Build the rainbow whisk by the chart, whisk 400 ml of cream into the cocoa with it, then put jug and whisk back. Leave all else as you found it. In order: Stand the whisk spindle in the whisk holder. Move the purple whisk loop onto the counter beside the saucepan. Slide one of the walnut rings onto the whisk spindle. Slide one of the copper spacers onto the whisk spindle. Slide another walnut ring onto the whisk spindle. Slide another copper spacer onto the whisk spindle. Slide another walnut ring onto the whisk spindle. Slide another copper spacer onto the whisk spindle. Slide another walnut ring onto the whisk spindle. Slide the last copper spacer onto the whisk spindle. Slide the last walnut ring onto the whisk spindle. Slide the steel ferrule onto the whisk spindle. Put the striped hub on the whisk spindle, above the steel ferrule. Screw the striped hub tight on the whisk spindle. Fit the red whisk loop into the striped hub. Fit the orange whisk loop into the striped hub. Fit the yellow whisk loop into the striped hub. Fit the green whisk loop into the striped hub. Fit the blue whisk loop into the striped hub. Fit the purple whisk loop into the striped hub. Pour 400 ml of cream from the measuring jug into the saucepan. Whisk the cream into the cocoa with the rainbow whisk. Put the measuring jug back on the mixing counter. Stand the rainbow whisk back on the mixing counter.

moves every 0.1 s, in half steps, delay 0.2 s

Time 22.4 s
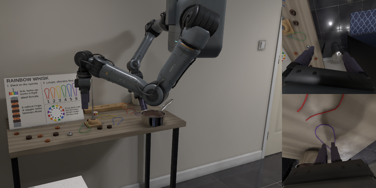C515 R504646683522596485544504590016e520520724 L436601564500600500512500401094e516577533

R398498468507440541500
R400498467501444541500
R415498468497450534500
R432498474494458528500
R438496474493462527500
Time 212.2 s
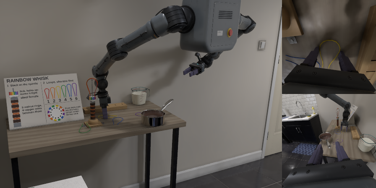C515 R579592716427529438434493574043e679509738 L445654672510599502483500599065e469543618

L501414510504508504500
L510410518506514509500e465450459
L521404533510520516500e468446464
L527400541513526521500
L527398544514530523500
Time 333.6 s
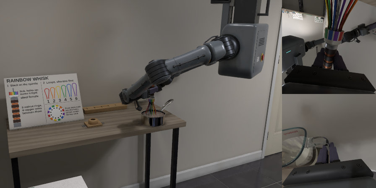C515 R516635761446557562575499566011e625570753 L520603653575492566434498575031e520558553

L545498545
L480498576
L441496520
L447498446
L512502438
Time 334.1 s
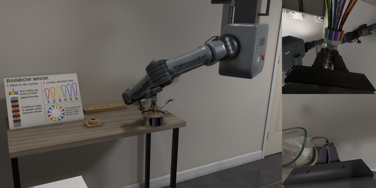C515 R516635761446557562575499567011e625570753 L523603658575491565434497575031e519559555

L572500479
L545498545
L480498576
L439496521
L445498447
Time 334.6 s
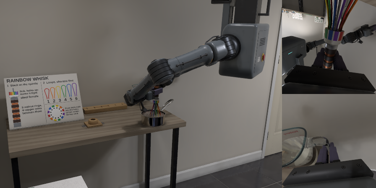C515 R517635760446557562575499567011e625570753 L526603658575491566434498575031e520559554

L512500438
L574500481e510478465
L545500545e493500516
L478498575
L441496520
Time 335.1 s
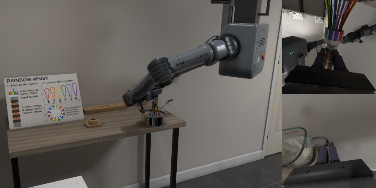C515 R517636760446557561575499567011e625570753 L529603653574492566433498575031e520556550

L447498446
L513502436
L574500481
L545498545
L478498575
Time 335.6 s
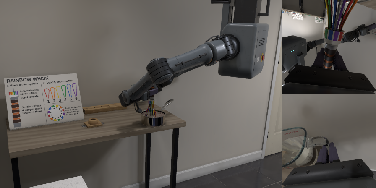C515 R516636759446557561575499567011e625570753 L528603649574492566433498575031e521555548

L439496521
L445498447
L513502436
L575502479
L545498545
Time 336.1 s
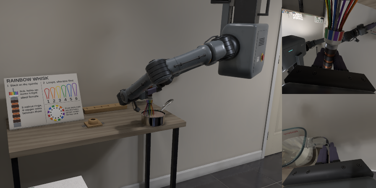C515 R516635760446557561575499567011e625570753 L522603649575492566434498575031e521556550

L478496578
L439496521
L445498447
L513502436
L574500475e510476462
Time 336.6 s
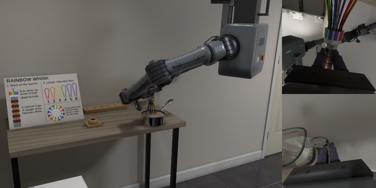C515 R516635761446557562575499566011e625570753 L520603653575492566434498575031e520558553

L542498514e500492497
L480498531
L466498522
hold
L500500500
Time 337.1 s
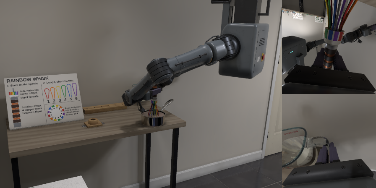C515 R516635761446557562575499567011e625570753 L524603653575492566434498575031e520557552

hold
hold
hold
hold
L484498493
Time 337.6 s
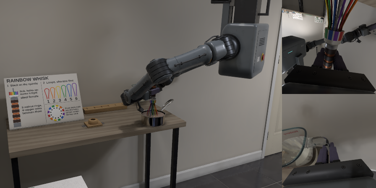C515 R516635760446557562575499567011e625570753 L524603653575492566434498575031e520557552

L476498484
L516498482
L558500490
L531500534
L474498568
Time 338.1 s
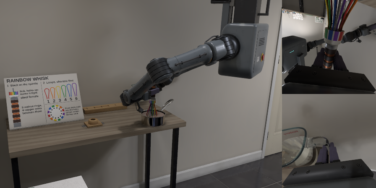C515 R516635760446557561575499567011e625570753 L528603650575492566434498575031e521555548

L439496521
L445498450
L512502438
L574500478
L546498544
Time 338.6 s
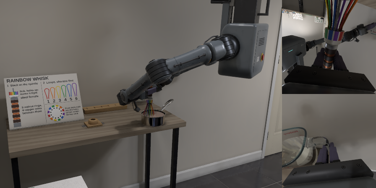C515 R516635760446557561575499567011e625570753 L522603649575492566434498575031e521556550

L478498578
L440498522
L447498446
L512500435
L572500479e509478469
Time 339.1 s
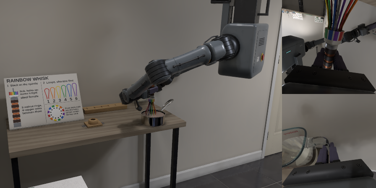C515 R516635761446557562575499566011e625570753 L520603653575492566434497575031e520558553

L545498545
L478498578
L439498521
L447498446
L513500436
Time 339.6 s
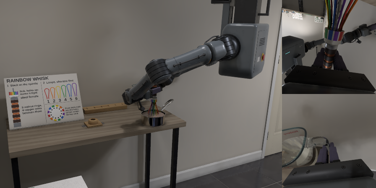C515 R516635761446557562575499567011e625570753 L522603658575491565434497575031e519558555

L574500481
L545498545
L478498575
L441498520
L445498447
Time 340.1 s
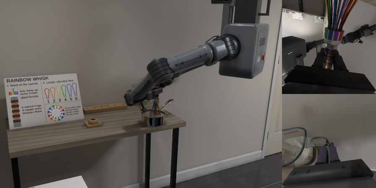C515 R517635761446557562575499567011e625570753 L526603658575491566434498575031e519558554

L512502438
L574500481
L545498545
L484498578
L466496534
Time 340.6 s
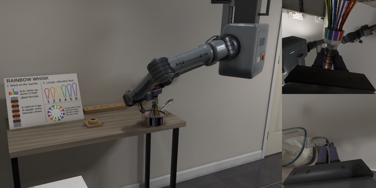C515 R517636760446557561575499567011e625570753 L529603653574492566433498575031e520556550

L482494470
L496484456
L503466483
L499454504e499476490
L497454506
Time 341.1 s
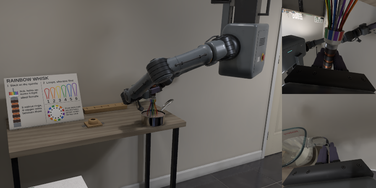C515 R517636759446557561574499567011e625570753 L525599653574492566433498575031e520555550

L497456500
L500458497
L500458500
L499462501
L499478501
